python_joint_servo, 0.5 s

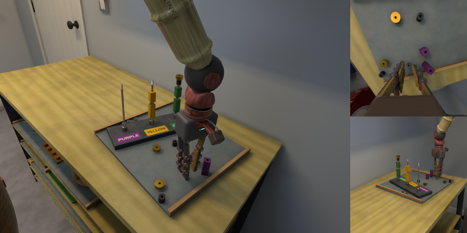R joints 40 34 29 83 0 33 -100, 501 -396 62, 0 0 -100, 87 -50 0, 23. Torso joints 322. Base. Camera 107 -547 496, 74 40 -54, 51 -85 8
arm.servo_j([0.701, 0.597, 0.501, 1.453, 0.003, 0.582, -1.751])
arm.gripper.move(0.023)
torso.move(0.322)
base.move(0.000, 0.000, 0.000)

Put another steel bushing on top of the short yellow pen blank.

arm.servo_j([0.701, 0.626, 0.510, 1.439, 0.003, 0.559, -1.750])
